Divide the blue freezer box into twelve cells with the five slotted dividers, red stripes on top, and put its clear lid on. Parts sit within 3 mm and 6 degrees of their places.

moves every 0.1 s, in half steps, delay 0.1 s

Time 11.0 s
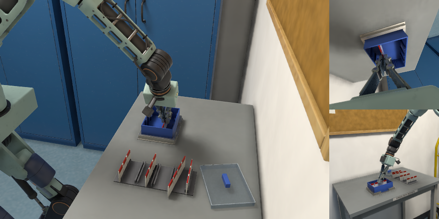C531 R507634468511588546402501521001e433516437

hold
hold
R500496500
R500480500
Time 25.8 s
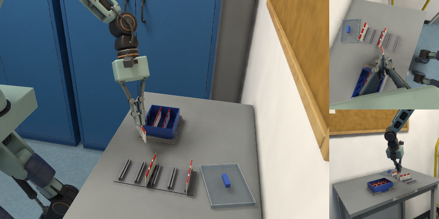C531 R488618441521588458409502459001e407500463

R522498556499462498500
R522498556499462498500
R522496554497464499500
R522496554496464497500
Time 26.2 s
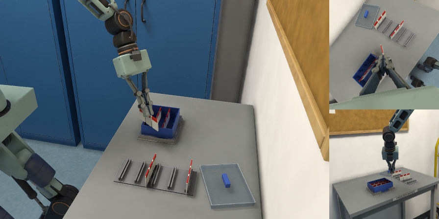C531 R493618454533587465425502434001e404499465

R522498556498462497500
R522498554499462498500
R522496554499462498500
R522496554499462498500
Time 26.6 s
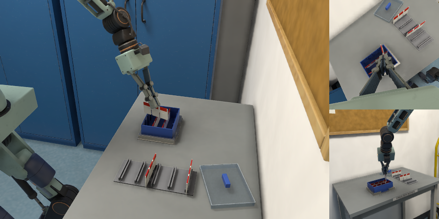C531 R497617466543586474446502416001e404499465

R521502553499464498500
R519506549499466498500
R513514536499472498500
R509518520500480500500
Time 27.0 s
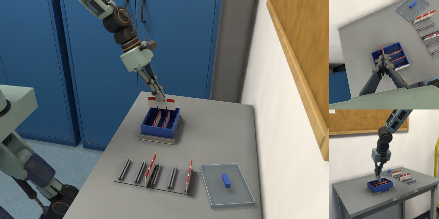C531 R502617478550585486471501404001e405499465

R504512507
R501504502500498500500
R498500501
hold
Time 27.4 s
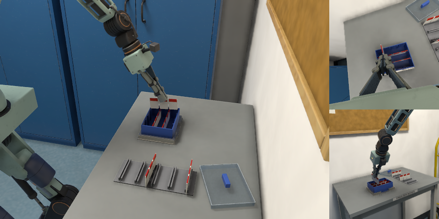C531 R503620480551585490480501402001e406500466

hold
R500504500
R501508502500498500500
R500512500
